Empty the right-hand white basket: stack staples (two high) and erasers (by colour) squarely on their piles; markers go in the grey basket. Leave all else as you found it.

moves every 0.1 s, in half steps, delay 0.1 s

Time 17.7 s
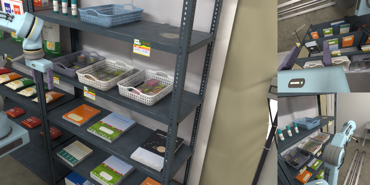C527 R409609467500600500419500558072e341567510

hold
B500498499
B500492498
B500484496
B500476494
B500469492
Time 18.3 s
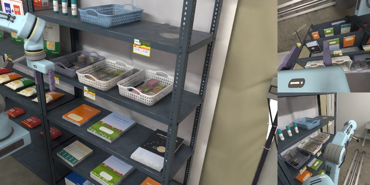C527 R413609462500600500419500559072e346567506

B500461491
B501455489
B502450488
B502445486
B502440485
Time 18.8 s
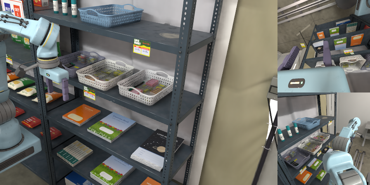C527 R432609443500600500422500563072e366567490

B503436484
B505433484
B506432483
B506432483
B507431483
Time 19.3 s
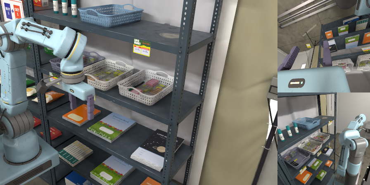C527 R458609416500600500426500567072e395567467

B508432483
B508434483
B509437484
B510441485
B509446487
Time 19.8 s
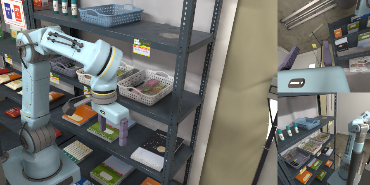C527 R484609390500600500430500572072e424567445

B508451488
B508457489
B508464490
B506470492
B505477495
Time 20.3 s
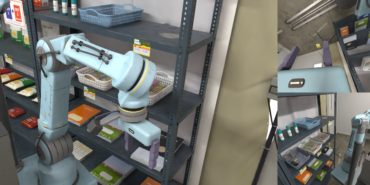C527 R500609373500600500433500574072e442567430

B504485497
hold
hold
hold
hold
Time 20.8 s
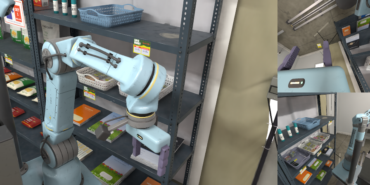C527 R502609371500600500434500575072e445567428

hold
hold
hold
R500506500e500506500
R500520500e500520500
R500536500e500534500
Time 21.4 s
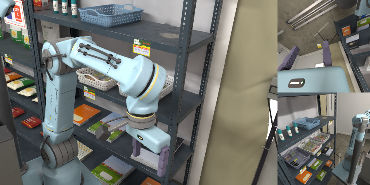C527 R502611371500600500434500575072e445569428

R500548500e500540500
R500552500e498540501
R500544500e500540500
R500536500e500540500
R500538500e500540500
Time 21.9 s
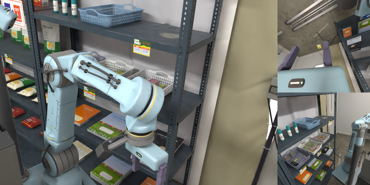C527 R502623371500600500434500575072e445580428

R500538500e500540500
R500528500e502540499
Re502524499
hold
hold
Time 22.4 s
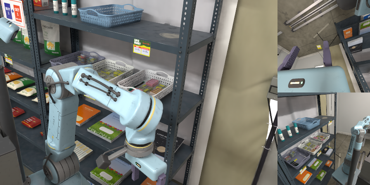C527 R503629371500600500434500575072e446587428

hold
hold
R506498515504510500500
R513496534510520497500
R520492557518530495500
R526488577525542496500
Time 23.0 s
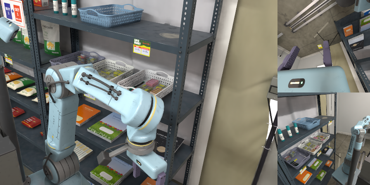C527 R504628376502600505442497581072e445587430

R535482594532554497500
R541476611541562497500
R540474619549564500500
R540472621555564503500
R537468620559562506500
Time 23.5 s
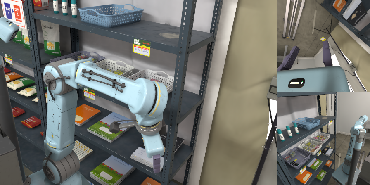C527 R514622404514592537490464593072e442586435

R530464620562558507500
R523464619565556509500
R516466620568552515500
R506468621568548519500
R493472623568544524500
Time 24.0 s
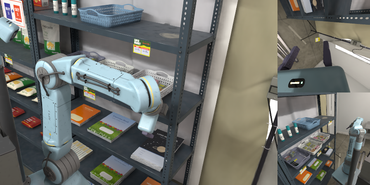C527 R520613437535561571538422549072e431585443

R477478626565542530500e427506560
R463484629561538536500e418512573
R448494632555534542500e410520582
R437502631548530545500e405532591
R426512632541528549500e402546606
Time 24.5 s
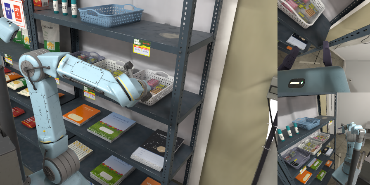C527 R511609472548531582570431485072e408589463

R420518629535526552500e403562617
R419522618528524551500e408578619
R420526611525524548500e415592615
R428524597520522544500e429592599
R436522585517518538500e444588583
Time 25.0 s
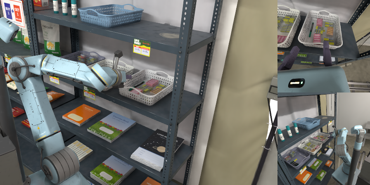C527 R490614504554532578584477451072e384611494

R451518563510514529500e460572559
R465514545508510520500e474552538
R478508527505506513500e484532522
R488504515504502507500e492516511
R496500505
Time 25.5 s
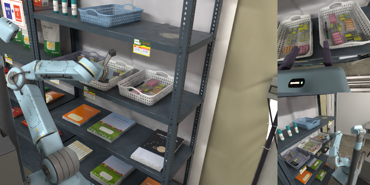C527 R479618518554537575581499442072e377624504

R498500501500500500500
hold
hold
hold
R513504503496500505460
